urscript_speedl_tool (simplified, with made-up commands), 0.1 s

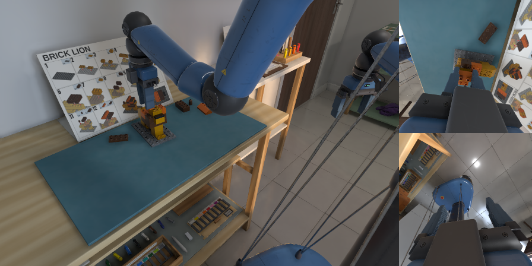R 510 430 736, 0 100 0, 98 0 21, 94. L -158 389 706, 1 100 0, -58 1 81, 30. Camera 539, 1 58 81, 100 -2 0

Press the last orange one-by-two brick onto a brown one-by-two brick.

right: speedl(in_tool([0.000, 0.000, 0.000, 0.00, 0.00, 0.00]), a=5)
right: rq_move(0)
left: speedl(in_tool([0.020, 0.001, 0.019, -0.01, -0.01, -0.05]), a=5)
left: rq_move(255)
